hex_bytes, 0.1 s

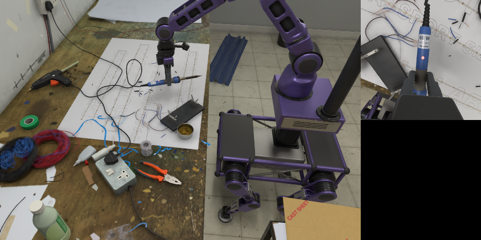R -54 734 949, 2 100 1, -24 -1 97, 22. Camera 860, 0 72 70, 100 0 0

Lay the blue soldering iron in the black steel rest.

7CE6D48128058096EDFFF
